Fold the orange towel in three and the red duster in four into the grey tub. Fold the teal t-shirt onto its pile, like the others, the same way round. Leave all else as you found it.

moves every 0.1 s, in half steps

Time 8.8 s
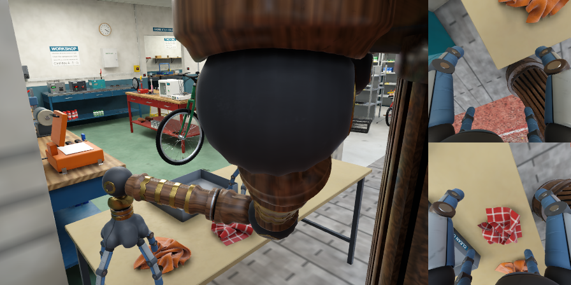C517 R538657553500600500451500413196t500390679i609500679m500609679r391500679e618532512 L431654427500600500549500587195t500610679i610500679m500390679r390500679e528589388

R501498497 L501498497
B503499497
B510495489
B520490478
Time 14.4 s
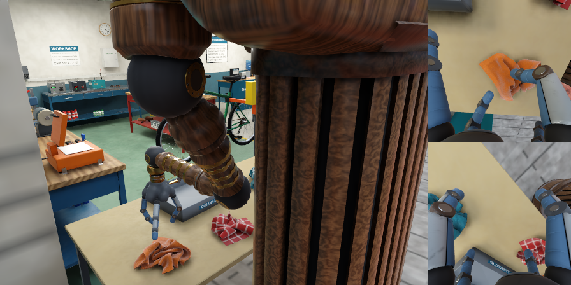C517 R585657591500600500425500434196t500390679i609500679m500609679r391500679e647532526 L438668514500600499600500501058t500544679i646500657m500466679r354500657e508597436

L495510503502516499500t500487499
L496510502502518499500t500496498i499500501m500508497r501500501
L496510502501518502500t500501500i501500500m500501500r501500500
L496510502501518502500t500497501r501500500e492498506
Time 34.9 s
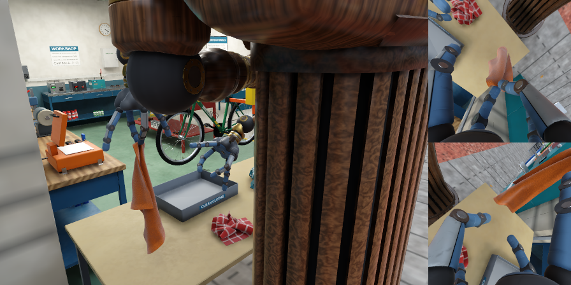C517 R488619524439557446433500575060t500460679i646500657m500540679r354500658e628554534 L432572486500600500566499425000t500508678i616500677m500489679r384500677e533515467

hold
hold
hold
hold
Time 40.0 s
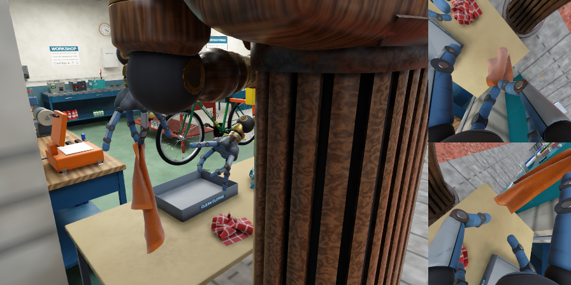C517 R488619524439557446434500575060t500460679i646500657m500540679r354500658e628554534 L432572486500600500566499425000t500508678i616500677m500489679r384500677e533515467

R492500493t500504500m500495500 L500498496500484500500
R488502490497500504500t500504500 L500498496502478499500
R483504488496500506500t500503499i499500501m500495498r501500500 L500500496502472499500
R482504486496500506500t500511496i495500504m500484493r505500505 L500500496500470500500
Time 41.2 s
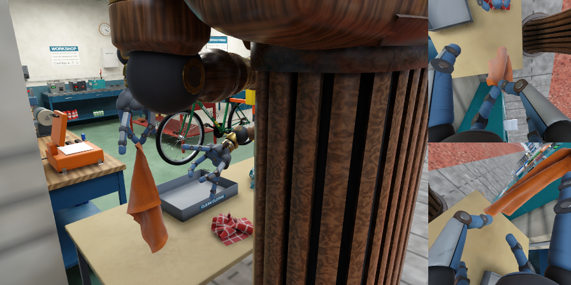C517 R477622519433544441434500575050t500465679i646500657m500535679r356500659e622568530 L432572486500600500598500481000t500508678i616500677m500490678r384500677e533517467

R483504488496502506500r497500497e487518495 L500498496500470500500e498496501
R482504486496502506500e487520495 L500498496502470499500
R483502488495500504500r498500498 L501498497502470499500
R483502488495500504500 L500498496500470500500
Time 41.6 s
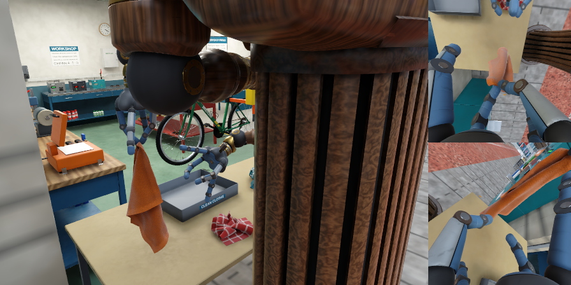C517 R473623517431539439434500575050t500465679i646500658m500535679r357500660e619572529 L432572486500600500600500505000t500508678i616500677m500490678r384500677e533516467

R483504488496500506500 L500498496500470500500
R483504488496500506500 L500500496500468500500
R483504488495500504500 L500498496500470500500
R483504488495500504500 L500498496500470500500e498496501
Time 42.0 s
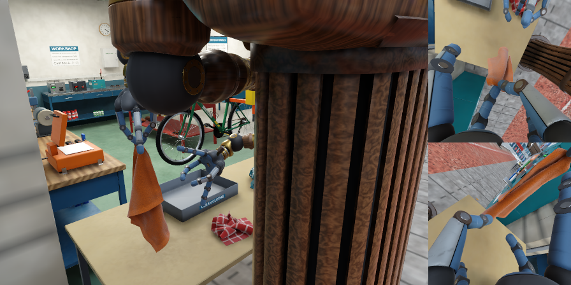C517 R470624515430534438434500575050t500465679i646500658m500535679r356500659e616577526 L432572486500600500596500529000t500508678i616500677m501490678r384500677e533517467

R481504489495502504500 L498498496500470500500
R481504489496502506500 L501498497502470499500
R483504488496500506500 L501500497502470499500
R483502488495500504500 L500500496500470500500
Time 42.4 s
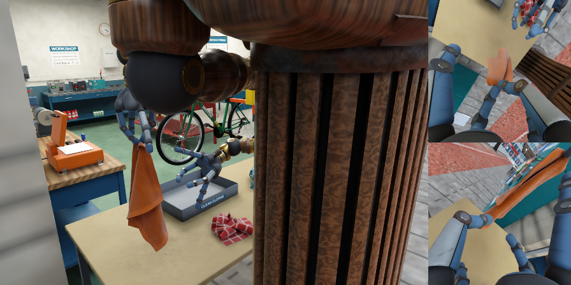C517 R465625513428529437434500575050t500465679i646500658m500535679r356500659e613582524 L432572487500600500586500550000t500508678i616500677m501490678r384500677e533517467

R483504488495500504500 L500498496500470500500
R483504488495500504500 L500498496500470500500e498498501
R483504488495500504500 L500498496500470500500
R485504487496500506500 L500498496500472500500
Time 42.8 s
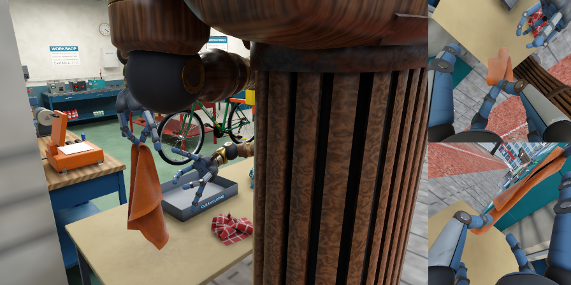C517 R462626511427524436434500575050t500465679i646500658m500535679r356500659e609586522 L432572486500600500572500569000t500508678i616500677m501491678r384500677e533517466

R488504488496502506500 L500498496501476502500
R489502492 L500498496501482502500
R492500493498500501500e489502505 L501498497500486500500
hold
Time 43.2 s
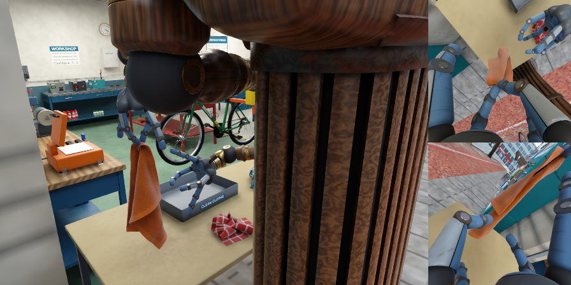C517 R460626510426521436434500575050t500465679i646500658m500535679r356500659e607589520 L433572486500600500563500578000t500508678i616500677m501491678r384500677e534518466

hold
L500498496502500499500
R500498496
hold
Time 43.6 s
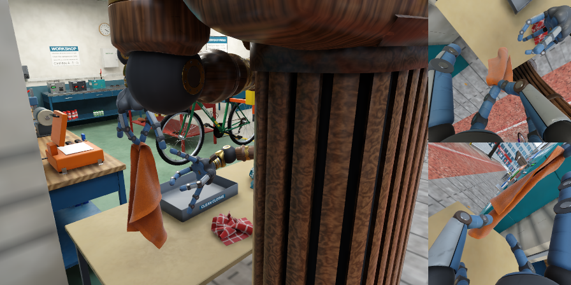C517 R460626510426521436434500575050t500465679i646500658m500535679r356500659e607589520 L433572486500600501563500578000t500508678i616500677m501491678r384500677e533518466

hold
hold
hold
hold
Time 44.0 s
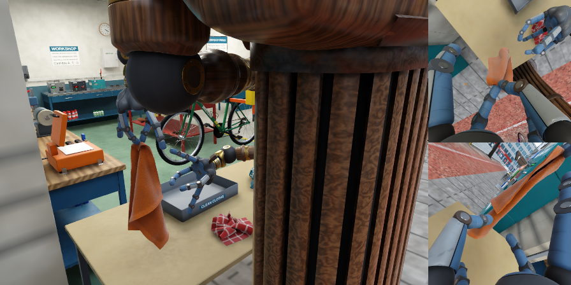C517 R460627510426521436434500575050t500465679i646500658m500535679r356500659e607589520 L433572486500600501563500578000t500508678i616500677m501491678r384500677e533518466

hold
hold
L499500494
hold
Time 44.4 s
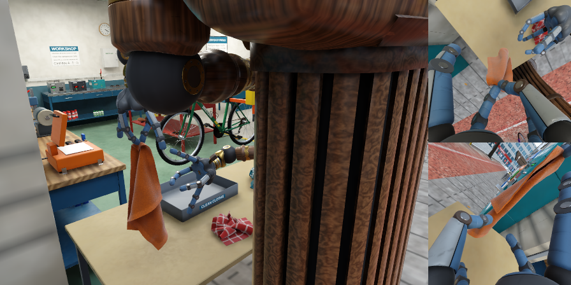C517 R460626510426521436434500575050t500465679i646500658m500535679r356500659e607589520 L433572486500600501563500578000t500508678i616500677m501491678r384500677e533518466

hold
hold
hold
hold
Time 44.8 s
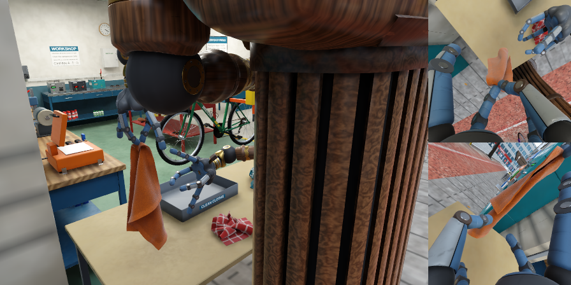C517 R460626510426521436434500575050t500465679i646500658m500535679r356500659e607589520 L432572486500600501563500578000t500508678i616500677m501491678r384500677e533518466

hold
hold
hold
hold
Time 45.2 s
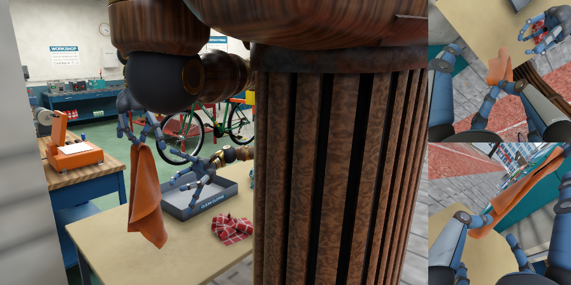C517 R460626510426521436434500575050t500465679i646500658m500535679r356500659e607589520 L432572486500600501563500578000t500508678i616500677m501491678r384500677e533518466

hold
R492498497500494500500t500503500m500498500r498500498
R484500499501488502500t500509500m500492500
R477500498501482502500t500503500m500498500
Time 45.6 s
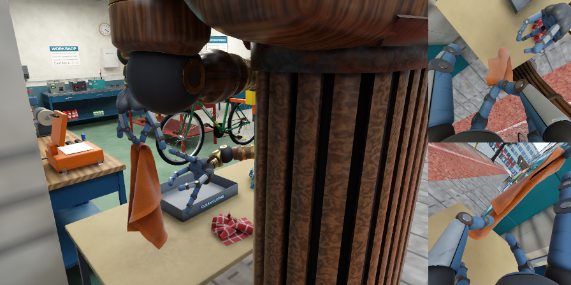C517 R458627510430521431430500571041t500471679i646500658m500531679r356500660e603589522 L433572486500600501563500578000t500508678i616500677m501491678r384500677e533518466

R474500493498476501500t500508496i498500502m500488495r500500499
R473500491498474501500t500503500i500500499m500498500r498500498
R475500490498474501500t500503501m500497501r497500497
R479498488498476501500t500501502i501500499
